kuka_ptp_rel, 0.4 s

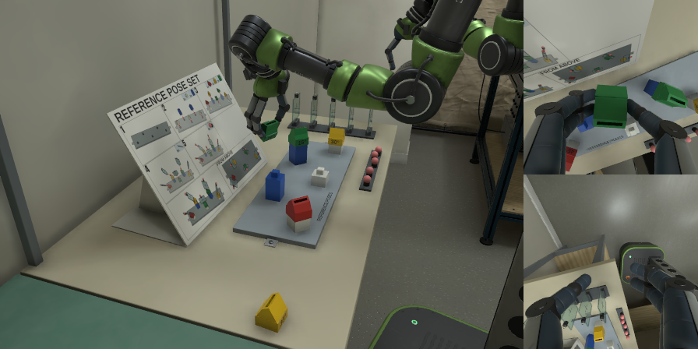R joints 41 -4 120 30 -90 142, 397 -412 181, -4 9 -99, -99 -10 3, 54, tips 0 -36 145, 12 35 146, -12 35 146. L joints 9 8 99 43 -111 80, 517 209 147, 12 -3 -99, -23 -97 0, 35, tips 0 26 145, 12 -26 146, -12 -26 146. Torso joints 769. Base. Camera -48 1041 550, 51 -72 -47, -82 -57 0

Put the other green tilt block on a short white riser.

R: PTP_REL {A1 -0.09, A2 0.03, A3 -0.05, A4 -0.06, A5 0.04, A6 0.06}
R: GRIP(54.6)
L: PTP_REL {A1 -6.76, A2 -7.58, A3 7.13, A4 -14.83, A5 0.23, A6 -21.78}
L: GRIP(19.4)
